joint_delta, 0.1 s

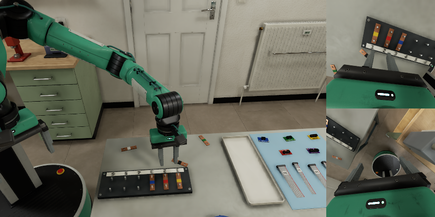R joints 70 12 -65 97 -109 111 -103, 547 17 222, 0 0 -100, 0 -100 0, 110. L joints 52 39 -48 72 61 -87 -17, 711 352 57, 11 -10 -99, -61 -79 1, 36. Torso joints 674. Camera 1023 -22 621, -54 61 -58, 75 66 -1

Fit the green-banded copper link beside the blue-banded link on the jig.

R501500501500501501500500 L518525495447515501467503 T499
